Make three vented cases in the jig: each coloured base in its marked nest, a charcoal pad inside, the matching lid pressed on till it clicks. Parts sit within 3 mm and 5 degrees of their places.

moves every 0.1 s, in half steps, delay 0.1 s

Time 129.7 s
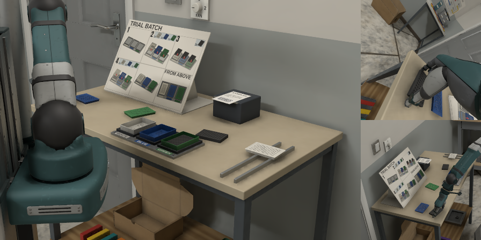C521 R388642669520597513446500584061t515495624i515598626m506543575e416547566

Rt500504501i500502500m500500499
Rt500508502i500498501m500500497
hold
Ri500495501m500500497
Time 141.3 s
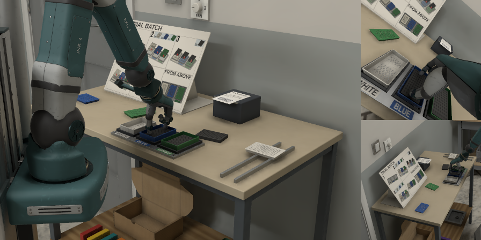C521 R483636595488599510568500574032t515514625i515579626m506544575e445516519

R500478500
R500486500
hold
Ri500499501
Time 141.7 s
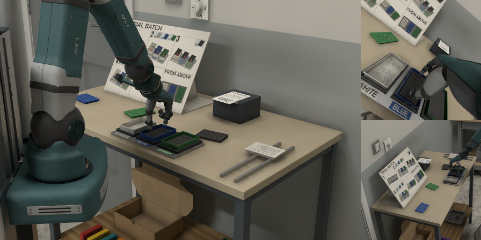C521 R483633595488599511568500574032t515514625i515580625m506544575e443515516

hold
hold
R500482500
R500464500
R498454499
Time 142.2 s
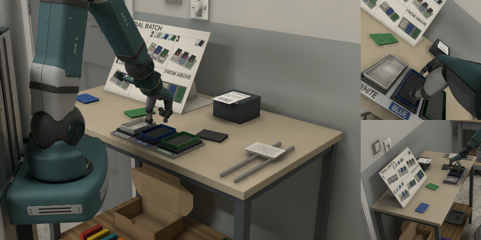C521 R483630595488599511568500574032t515515625i515579626m506544575e442514515

R500452500
R500460500
R501472498
R500486500
